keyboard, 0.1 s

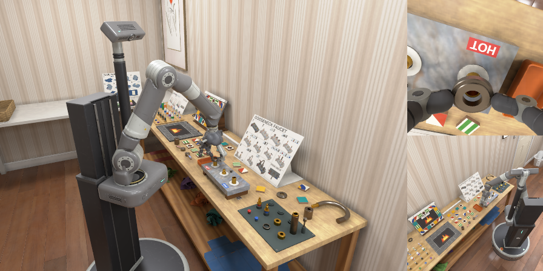R 54 716 1381, 8 99 8, -63 -1 77, 42, tips 0 -37 159, 30 96 176, 0 29 161, -30 95 176. Base. Camera 822, -1 39 92, 100 1 0

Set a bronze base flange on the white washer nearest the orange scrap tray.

> a1 f8 x15
